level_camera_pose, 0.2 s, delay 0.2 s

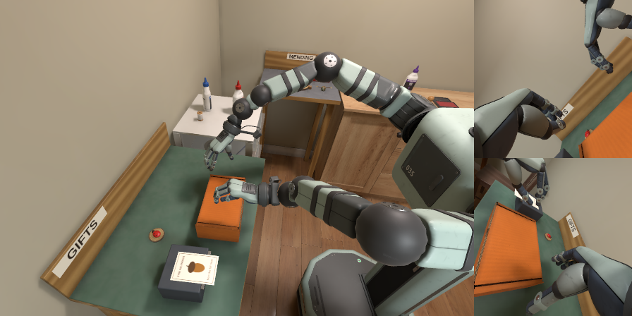R -50 570 615, -2 100 -2, -79 -3 -61, 79, tips 13 -7 104, 17 84 106, 3 86 105, -11 86 102. L -41 548 442, -71 70 8, 70 71 -8, 6, tips 12 -30 104, 18 -48 107, 3 -49 105, -10 -49 102. Base. Camera 714, 1 67 75, 100 -1 0
R488642404498600498421497439079t500500500i500500500m500500500r500500500 L490637361429570508570571492006t500500500i500500500m500500500r500500500 B500500500

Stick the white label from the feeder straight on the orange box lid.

Rt500500501i500502499 L490643343429570508570571492024t500508500i500490498m500492500r500491500
